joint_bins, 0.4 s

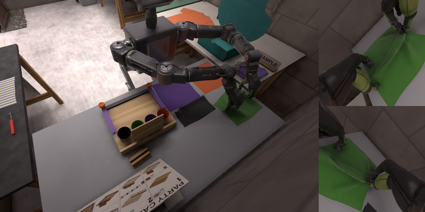R joints 93 -18 -88 44 62 -69 52, 591 188 50, 1 -1 -100, 97 25 0, 0, tips 14 41 125, 24 49 125, 6 52 126, -10 43 56, -22 41 51. L joints 84 65 -79 91 78 -61 17, 560 357 27, -4 0 -100, -98 18 3, 55, tips 15 -12 125, 24 -82 125, 6 -82 125, -10 -40 66, -21 -39 59. Torso joints 239. Base. Camera 758 -413 725, -47 31 -83, 53 85 1

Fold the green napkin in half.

128 128 128 128 128 128 128 0 128 128 128 128 128 128 128 128 128 128 128 128 128 128 128 125 129 127 129 126 131 131 146 128 128 128 128 128 128 128 128 128 128 128 128 128 128 128 128 128 128 128
